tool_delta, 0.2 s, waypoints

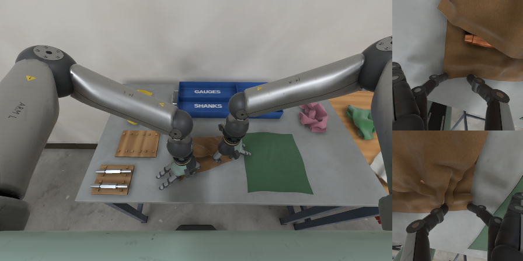R 124 648 316, 0 100 -1, 93 1 37, 36, tips 0 -27 145, 23 101 131, 0 26 146, -23 101 130. L -43 649 246, 1 100 0, 94 -1 34, 35, tips 0 27 145, 23 -103 129, 0 -25 146, -23 -101 130. Base. Head 0 54. Camera 666, 0 81 58, 100 0 0

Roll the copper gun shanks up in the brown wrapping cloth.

R500498503500500500483t500509498i500499501m500487497r500499501 L500502503500500500486t500492498i500502502m500511497r500501501 B500500500 E499500
